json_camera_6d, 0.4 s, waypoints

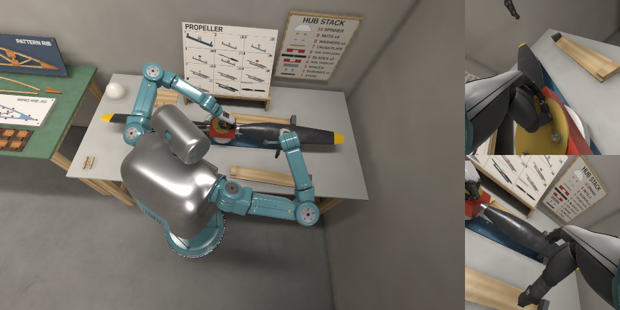R 230 -50 1067, -4 47 88, 31 -83 46, 96, tips 15 -22 118, 21 115 118, 4 117 120. L -27 -147 1248, -4 47 88, -100 -5 -2, 2, tips 18 -34 107, 19 -57 108, 6 -44 64. Base. Camera 1199, 4 -47 -88
{"right": {"position": [0.230, -0.050, 1.067], "rotation": [-0.949, -0.296, 0.112, 0.314, -0.831, 0.460], "gripper": 0.096, "thumb": [0.015, -0.022, 0.118], "index": [0.021, 0.115, 0.118], "middle": [0.004, 0.117, 0.120]}, "left": {"position": [-0.027, -0.147, 1.248], "rotation": [-0.029, 0.882, -0.471, -0.999, -0.046, -0.025], "gripper": 0.002, "thumb": [0.018, -0.034, 0.107], "index": [0.019, -0.057, 0.108], "middle": [0.006, -0.044, 0.064]}, "base": [0.000, 0.000, 0.000]}

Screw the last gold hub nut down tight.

{"right": {"position": [0.230, -0.050, 1.067], "rotation": [-0.949, -0.296, 0.111, 0.313, -0.831, 0.459], "gripper": 0.096, "thumb": [0.015, -0.023, 0.118], "index": [0.021, 0.115, 0.118], "middle": [0.004, 0.117, 0.120]}, "left": {"position": [-0.025, -0.145, 1.248], "rotation": [-0.539, 0.733, -0.414, -0.842, -0.492, 0.224], "gripper": 0.000, "thumb": [0.019, -0.043, 0.102], "index": [0.020, -0.048, 0.103], "middle": [0.007, -0.045, 0.062]}, "base": [0.000, 0.000, 0.000]}
